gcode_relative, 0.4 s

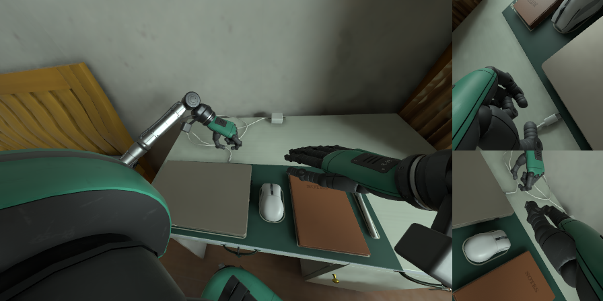R 370 28 917, 2 8 -100, 45 89 8, 30, tips 58 102 75, 27 142 98, 4 152 103, -17 143 99, -40 120 88. L 457 351 801, 0 0 -100, -43 90 0, 11, tips 17 -29 106, 17 -65 108, 7 -44 74, -10 -40 66, -21 -39 60. Base. Head 39 35. Camera 164 56 1213, 49 52 -71, 62 -77 -14

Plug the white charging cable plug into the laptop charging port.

T1 G91 G1 X0.0 Y0.0 Z0.0 A0.0 B0.0 C0.0 S0.0
T1 M100 (thumb) -17.2 -40.7 12.2
T1 M100 (index) -9.9 -87.6 28.4
T1 M100 (middle) 1.5 -105.2 -10.9
T1 M100 (ring) 6.0 -93.8 -3.5
T1 M100 (little) 11.0 -65.1 5.1
T2 G91 G1 X0.0 Y0.0 Z0.0 A0.0 B0.0 C0.0 S10.8
